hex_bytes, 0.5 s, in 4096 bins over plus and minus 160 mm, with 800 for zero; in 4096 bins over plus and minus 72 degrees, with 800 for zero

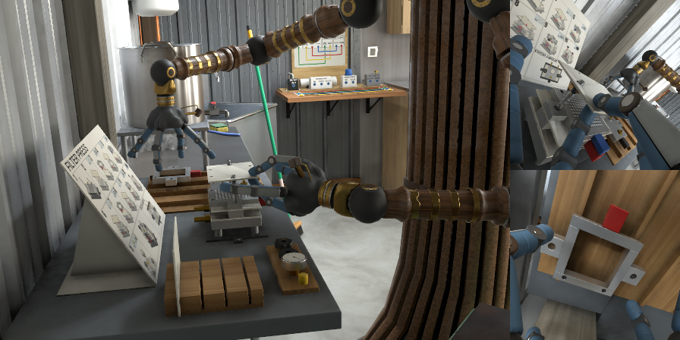R -294 399 1703, 0 100 0, -28 0 -96, 151, tips 0 -85 179, 146 0 157, 0 85 179, -144 0 160. L -14 337 1219, -83 -9 55, 10 -99 -1, 0, tips 0 10 179, 114 0 177, -1 -8 178, -116 0 178. Base. Camera 484, -1 25 97, 100 4 0

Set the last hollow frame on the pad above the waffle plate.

8088088F180080080047E8008487FF8008008008007BD7FF81380080C7F07647ED7D58037F6FFF8007FC7F18008008007F68097EC8038007F0800800800
